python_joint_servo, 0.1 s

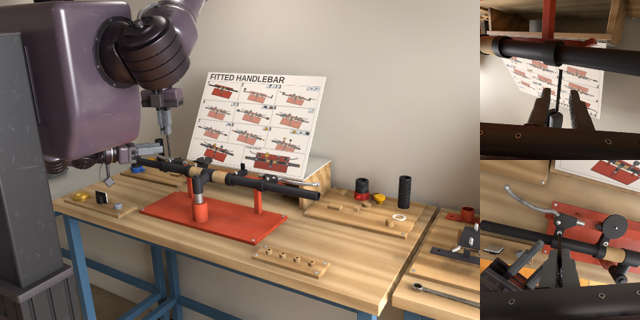R joints 121 -14 -120 84 -55 33 -9, 454 118 216, 0 0 -100, 31 -95 0, 4. L joints 48 68 -123 124 62 -3 43, 431 140 167, 85 -52 -9, 52 85 0, 25. Torso joints 807. Base. Camera -479 -784 545, 78 54 -32, 55 -83 -5
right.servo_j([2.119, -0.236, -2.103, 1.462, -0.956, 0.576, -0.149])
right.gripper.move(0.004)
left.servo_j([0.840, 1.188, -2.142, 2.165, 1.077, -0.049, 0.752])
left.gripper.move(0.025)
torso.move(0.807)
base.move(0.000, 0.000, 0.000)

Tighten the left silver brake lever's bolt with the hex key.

right.servo_j([2.122, -0.230, -2.112, 1.468, -0.945, 0.577, -0.629])
right.gripper.move(0.000)
left.servo_j([0.841, 1.187, -2.141, 2.162, 1.076, -0.049, 0.755])
